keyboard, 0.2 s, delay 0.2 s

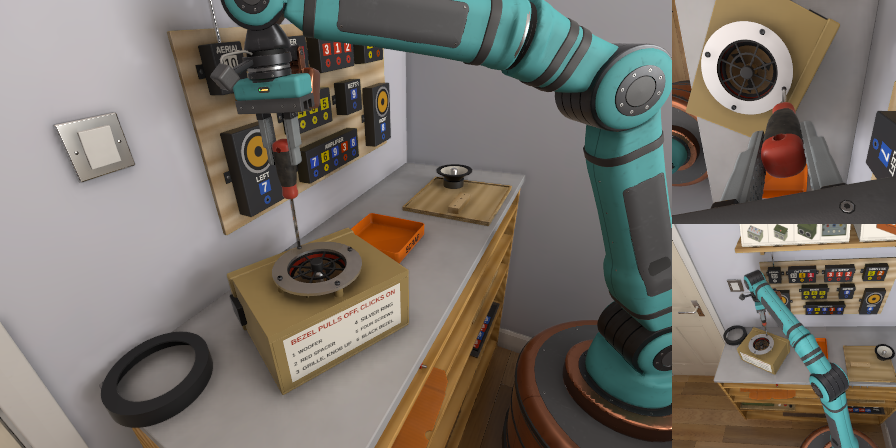R -101 161 567, 0 100 0, -93 0 36, 30. Camera 1301, -5 46 89, 99 10 0

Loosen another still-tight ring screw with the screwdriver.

> a1 q24 x9
